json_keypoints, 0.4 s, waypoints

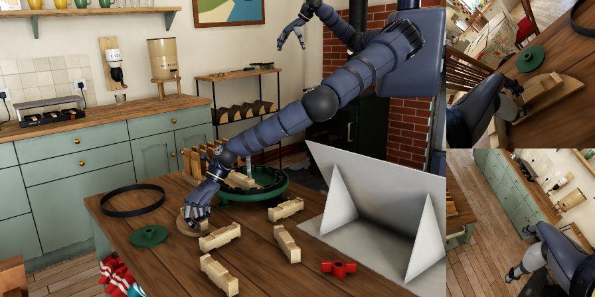R 530 -302 489, 0 0 -100, 100 0 0, 96, tips 15 -12 123, 21 106 124, 4 106 125, -13 107 122, -28 104 102. L 576 586 31, 0 0 -100, -49 -87 0, 21, tips 15 -28 124, 24 -64 125, 6 -64 125, -10 -40 64, -21 -40 58. Base. Camera 62 1389 560, 44 -85 -30, -90 -44 -7
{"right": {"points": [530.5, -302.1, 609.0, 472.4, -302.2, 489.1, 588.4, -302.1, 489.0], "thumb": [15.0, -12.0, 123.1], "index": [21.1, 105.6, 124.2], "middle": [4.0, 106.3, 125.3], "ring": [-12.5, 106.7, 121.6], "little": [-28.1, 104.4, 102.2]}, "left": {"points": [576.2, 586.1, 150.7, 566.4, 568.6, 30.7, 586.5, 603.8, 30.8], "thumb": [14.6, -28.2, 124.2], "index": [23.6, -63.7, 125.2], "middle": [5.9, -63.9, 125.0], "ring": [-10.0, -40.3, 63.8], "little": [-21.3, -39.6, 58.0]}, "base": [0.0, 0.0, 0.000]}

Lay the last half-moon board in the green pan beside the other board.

{"right": {"points": [530.2, -302.4, 609.1, 472.2, -302.5, 489.2, 588.2, -302.4, 489.1]}, "left": {"points": [575.6, 578.4, 184.8, 569.0, 568.1, 64.8, 582.7, 588.9, 64.8], "thumb": [18.8, -61.5, 110.4], "index": [21.6, -45.7, 119.2], "middle": [5.2, -49.1, 118.2], "ring": [-9.9, -40.2, 59.4], "little": [-20.8, -39.6, 54.5]}}
